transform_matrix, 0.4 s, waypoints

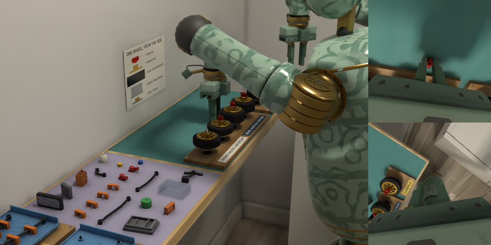R 402 -349 130, 0 0 -100, -56 -83 0, 29. L 514 -32 14, -1 -1 -100, 17 -98 0, 14. Camera -271 1196 558, 55 -75 -36, -81 -59 -1
right matrix: 0.831 -0.557 -0.005 0.402 -0.557 -0.831 0.000 -0.349 -0.004 0.002 -1.000 0.130; gripper: 0.029
left matrix: 0.985 0.173 -0.008 0.514 0.173 -0.985 -0.006 -0.032 -0.009 0.005 -1.000 0.014; gripper: 0.014

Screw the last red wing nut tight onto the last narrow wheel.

left matrix: 0.989 0.147 -0.009 0.509 0.146 -0.989 -0.005 -0.023 -0.009 0.004 -1.000 0.056; gripper: 0.008
